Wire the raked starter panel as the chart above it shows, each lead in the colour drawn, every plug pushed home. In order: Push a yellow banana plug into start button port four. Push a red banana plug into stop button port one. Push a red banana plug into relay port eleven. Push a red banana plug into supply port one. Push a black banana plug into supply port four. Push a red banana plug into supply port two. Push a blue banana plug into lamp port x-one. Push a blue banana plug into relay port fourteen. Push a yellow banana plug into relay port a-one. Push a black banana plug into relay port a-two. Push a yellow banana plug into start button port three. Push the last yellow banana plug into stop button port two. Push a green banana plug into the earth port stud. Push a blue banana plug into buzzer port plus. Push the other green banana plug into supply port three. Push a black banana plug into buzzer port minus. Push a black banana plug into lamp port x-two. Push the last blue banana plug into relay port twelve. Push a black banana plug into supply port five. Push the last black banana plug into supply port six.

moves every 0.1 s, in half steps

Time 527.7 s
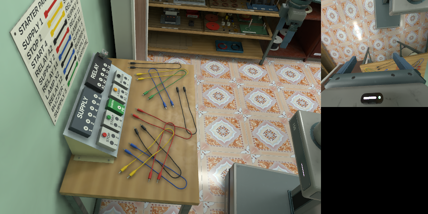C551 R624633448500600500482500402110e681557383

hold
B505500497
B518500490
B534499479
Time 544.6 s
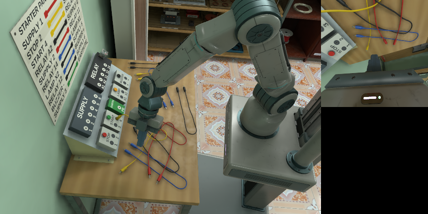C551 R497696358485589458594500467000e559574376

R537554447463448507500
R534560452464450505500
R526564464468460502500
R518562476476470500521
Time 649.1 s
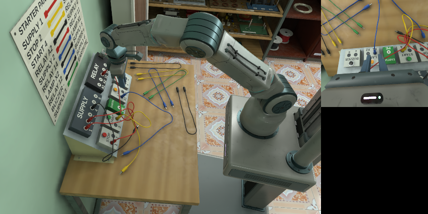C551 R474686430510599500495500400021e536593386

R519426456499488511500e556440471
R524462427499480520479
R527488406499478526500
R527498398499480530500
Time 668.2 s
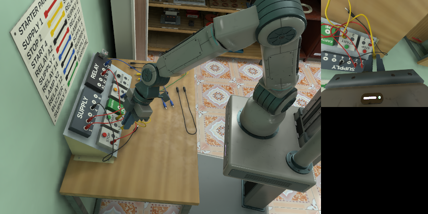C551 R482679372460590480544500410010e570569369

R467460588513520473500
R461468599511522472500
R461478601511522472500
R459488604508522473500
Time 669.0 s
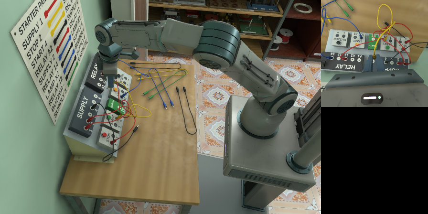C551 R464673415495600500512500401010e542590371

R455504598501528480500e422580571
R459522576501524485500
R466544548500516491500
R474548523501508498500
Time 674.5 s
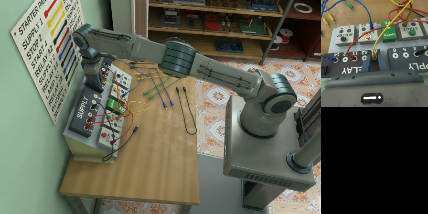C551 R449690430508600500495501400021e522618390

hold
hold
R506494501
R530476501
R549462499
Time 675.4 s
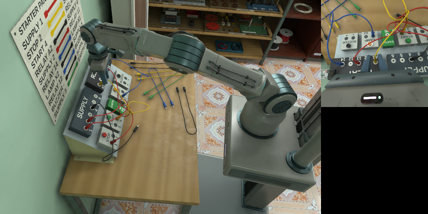C551 R456685430508600500495501400021e526609386

hold
R500500500498500499479
hold
hold
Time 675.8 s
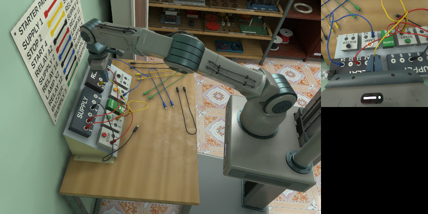C551 R456685430508600500495500400002e526609386

hold
hold
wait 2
R496504500
R493508501
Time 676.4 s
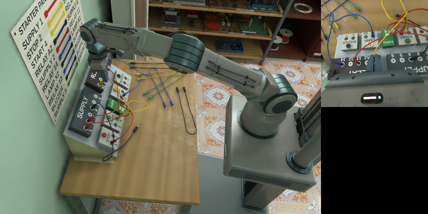C551 R456684430508600500495500400002e526610387

R491512500502500501500
R488516501
R487520500
R485522499499500502500
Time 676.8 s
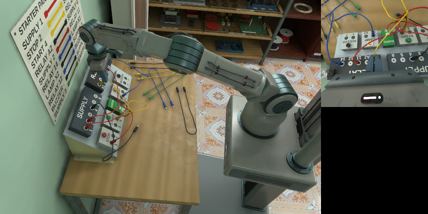C551 R455685430508600500495501400002e525611387

R485524499
R482528500
R479532501
R475534501
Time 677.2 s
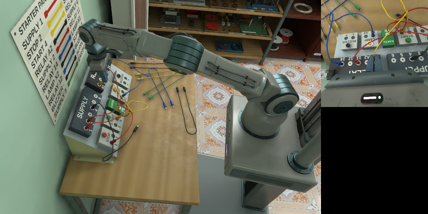C551 R455685430509600500495500400002e524612388

R492506503500500500500
R493508501
hold
R493510501
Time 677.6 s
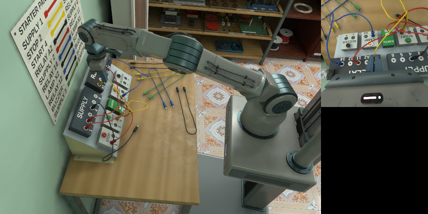C551 R455685430510600500495500400002e525612388

hold
hold
R494510499500500504500
R498508499
R501504498501500503519
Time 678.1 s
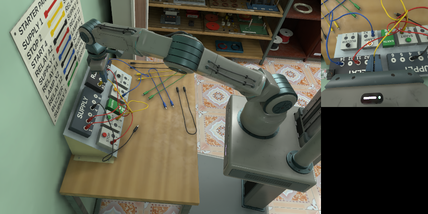C551 R455685430508600500495500400002e525610387

hold
R500502500
hold
R502494501
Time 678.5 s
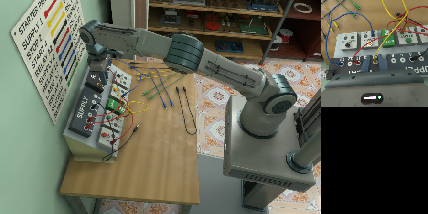C551 R455686430508600500495501400021e526610387

R503474499
R507448499
R517424493499508502500
R527418484500520504500
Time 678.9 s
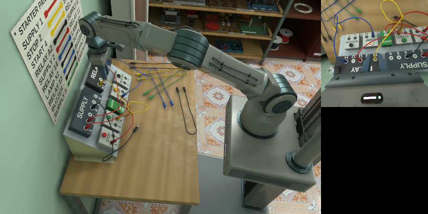C551 R457675430507600500493501400021e529604386

R543444465501536512500e550434442
R559476451504550520500
R571494441508556524500
R578498440512554526479
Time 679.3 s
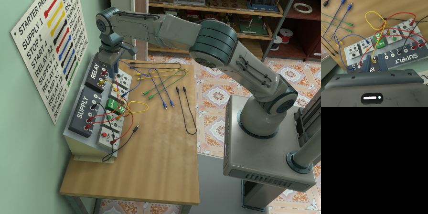C551 R469668420494600503460500408021e543589370

R579504440515550525500e601448400
R579508442517548524500e599468399
R576520443520546523500e594492392
R574534447523542522500e585520383
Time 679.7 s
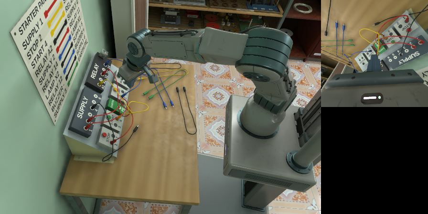C551 R486670408479596520430500429000e565581349

R570548451525540521500
R564560455527538517500
R557570461528536516500
R550578466528534516500
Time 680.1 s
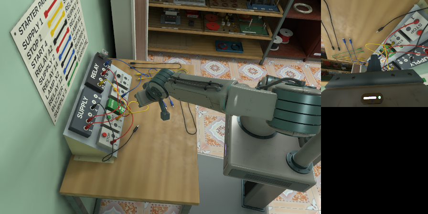C551 R500682398475586545412500452000e578596322

R542584472527532513500
R538588476526530510500
R531594482525528508500
R518594486523524507500e519666456
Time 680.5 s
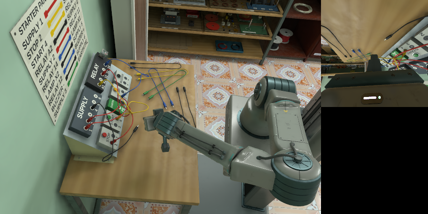C551 R508701393481572567404500473000e585630303

R480580499516518503500e483638485
R444562511511510501500e446594510
R427542518504504500500e432552521
R432526516500502500535
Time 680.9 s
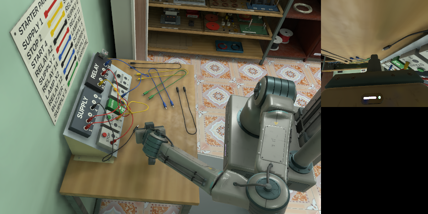C551 R499715395487565575402501482000e577653303

R446514512
R460510510
R480506506
R493502501
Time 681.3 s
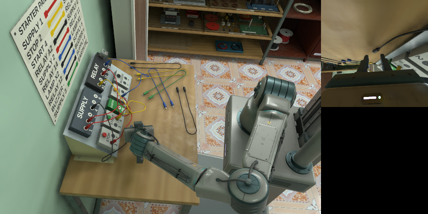C551 R491718397487565575401500483035e569655307

hold
hold
hold
hold
R499502502500498500500
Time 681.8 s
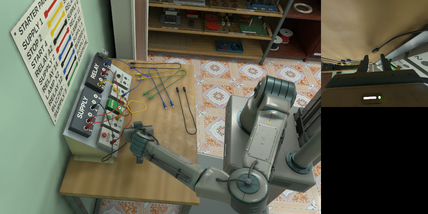C551 R490718397487565574402500482035e569655307

R497506501497496501500
R497508501496496500500
R499510502
R499512502
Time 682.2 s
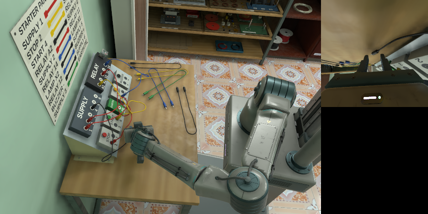C551 R490720397485567573402500480035e568654307

R500512500
R500512500
R500512500
R499512502
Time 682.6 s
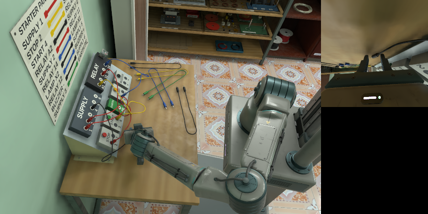C551 R490722397485567573402500480035e568656307

R499510502
R502510501
R500500500
hold
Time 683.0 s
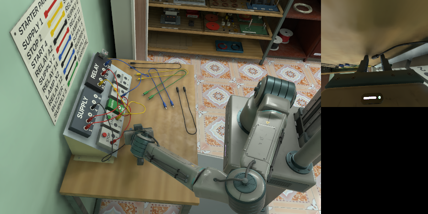C551 R490723397485567573402500480035e568656307

hold
R502500501
hold
hold
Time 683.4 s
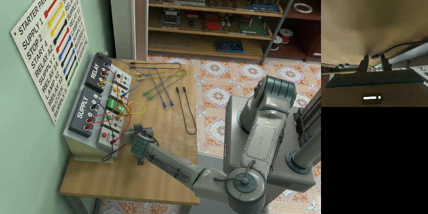C551 R490723397485567573402500480035e568656307

hold
R500500504
R499500506
hold
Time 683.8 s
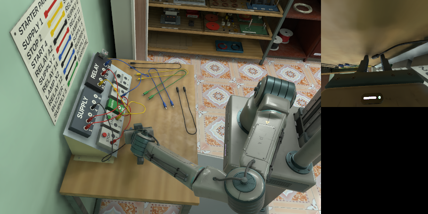C551 R490723398485567573402500480035e567656307

hold
R500500500500500500465
hold
hold
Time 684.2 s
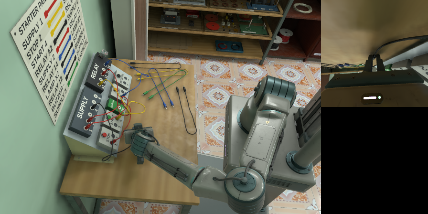C551 R490723398485567573402500480010e567656307

hold
hold
hold
hold
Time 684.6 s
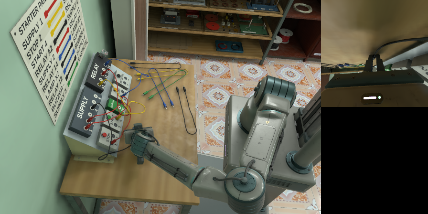C551 R490723398485567573402500480010e567656307

hold
R520482496
R542464491
R565448480
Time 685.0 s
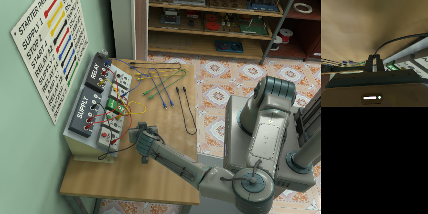C551 R496718396485567573402500480010e571652305

R575440474498498499500
R565424467493490497500e575412483
R546412464485482495500e565386498
R529406467481476493500
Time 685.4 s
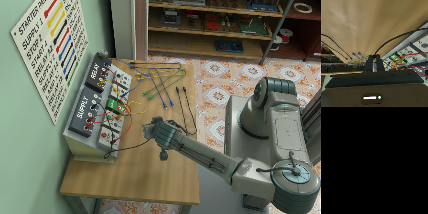C551 R508701389479573565405500470010e587633302

R517404473477474491500
R495412496473468487500
R472422522470462484500
R450436545469460481500
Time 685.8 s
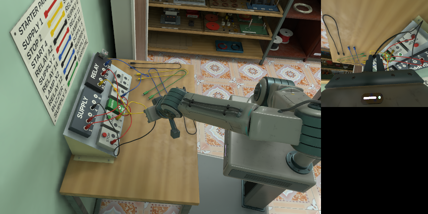C551 R505682389474587543415501447010e589598317

R439448557472460480500
R433462566475462479500e415420637
R431470571478464481500e413456622
R430478573480464482500e410482610
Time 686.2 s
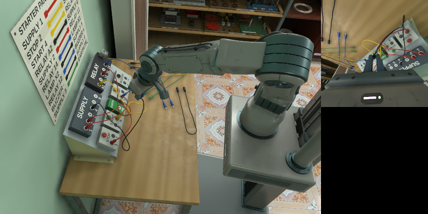C551 R491675403480596519434501425010e571579346

R429484575483464481500
R429492575487464481500
R430498577489464481500
R430498577491464482500
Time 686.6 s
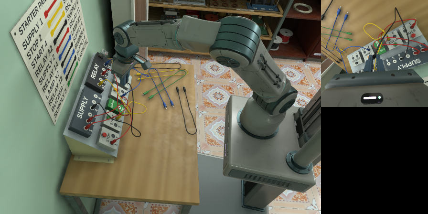C551 R475673419491599505457501410010e551584366

R431500580491462482500e410564586
R429502579493458481500
R429508575497454483500
R441526558499464488500
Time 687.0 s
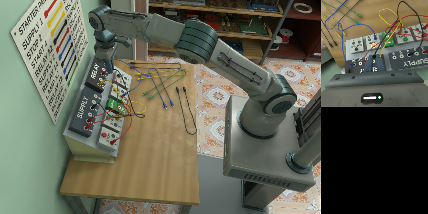C551 R460674435504600500487500401010e532599386

R454544536500476496500
R468546516500488500500
R482538505500496500500
R491520500
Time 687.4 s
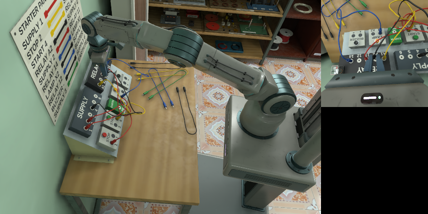C551 R455683439506600500495500400010e526610394

R496506498
R500500500
hold
hold
R498500495
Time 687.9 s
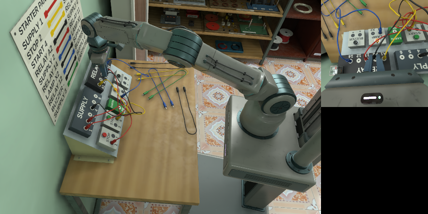C551 R454684438506600500495500400010e525611394

R497502492
R495506493
R493508497
R494508499
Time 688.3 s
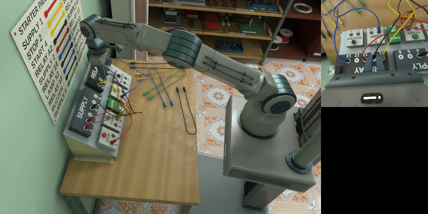C551 R453685437506600500495500400010e525612394

R493508501
R491512500
R497502501500500500500
hold
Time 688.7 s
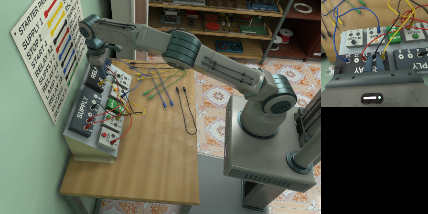C551 R453685437507600500494500400010e524613395

hold
hold
hold
hold
R500502500501498503500
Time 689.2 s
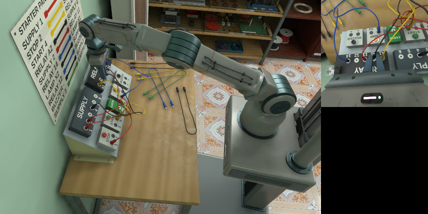C551 R453685437507600500494500400010e524612395

R500500500
R502498501
R501496498
R500496496
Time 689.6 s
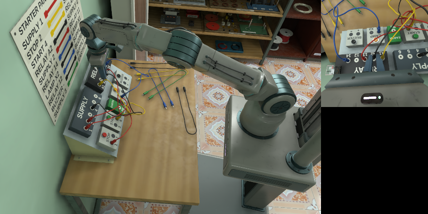C551 R453684437506600500495500400010e525611394

R497502496
R494506499
R493508501
R493510501
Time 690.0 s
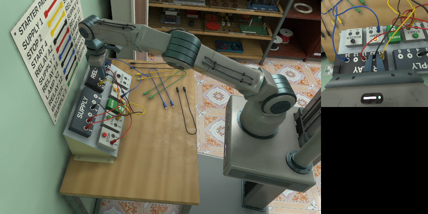C551 R452685437506600500495500400010e524612394

R500500500
hold
hold
hold
hold
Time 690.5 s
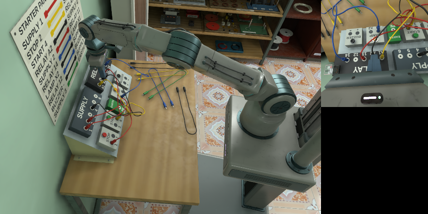C551 R452685436506600500495500400000e525612394

hold
R497498501
R496494500500500500512
R496494503
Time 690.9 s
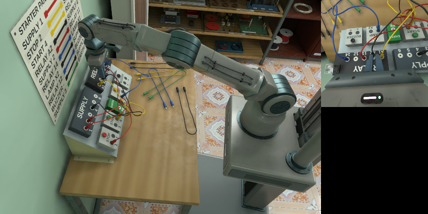C551 R452684437506600500495500400012e525612394

R499496506500500500515
R502498510
R502500510
hold
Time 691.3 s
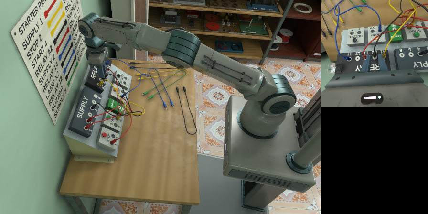C551 R452684438506600500495500400021e524613396

hold
hold
R500514500499500520500
R500526500500500538500
R505518498501500529500
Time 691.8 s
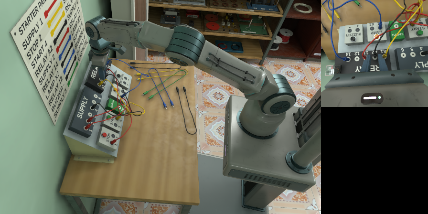C551 R452686438496600500495499400021e528606392

R503506499502500510479
hold
hold
hold
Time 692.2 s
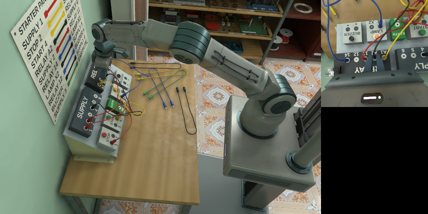C551 R452688438488599500495500400010e529604391

hold
hold
R500500500500502496500
R497500501499502484500
R497500501498500477500
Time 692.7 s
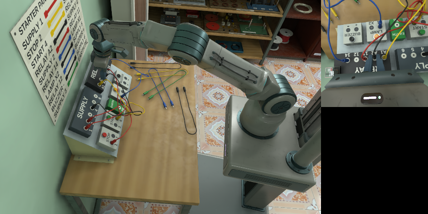C551 R452688438493600500494500400010e527607392

R495500502499500475500
R495502502501500480500
R495508502
R493510501499500497500
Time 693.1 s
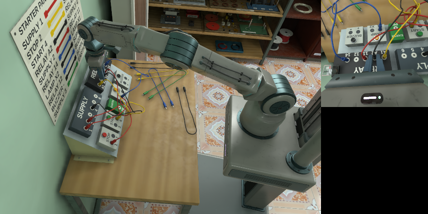C551 R451688438507600500495500400010e523615397

R493514501
R490514502500500500500
R488518501
R487520500
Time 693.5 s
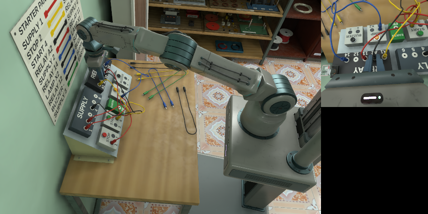C551 R450688438508600500494500400010e522618398

R488518501
R488518501
hold
hold
